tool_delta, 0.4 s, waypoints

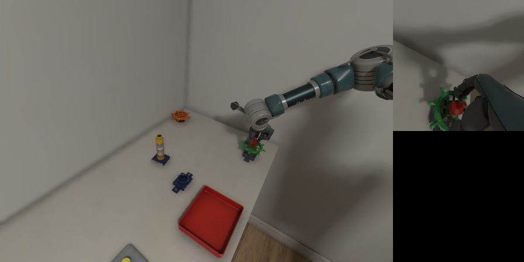R 287 484 592, -1 100 0, 72 0 70, 44, tips 15 18 124, 24 76 126, 6 77 126, -10 41 61, -22 39 55. Base. Camera 567, 4 60 80, 100 -7 0

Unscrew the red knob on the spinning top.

R500500500499499615501t500499500i500500500m500500500r500498503l500500502 B500500500
